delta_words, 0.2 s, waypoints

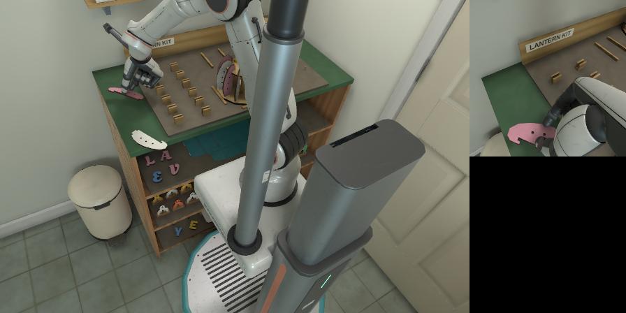R -341 771 985, -50 86 -12, 37 34 86, 10, tips 21 44 176, 22 88 178, 9 64 89, -15 61 79, -31 60 72. Base. Camera 1699, 5 75 65, 100 -7 0

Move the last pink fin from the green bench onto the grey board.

R right 10 up 6 near 13 tipnear 2 ccw 10 tipleft 1 close 10t501513496i502488497m500500500r500500500l501500500 B500500500
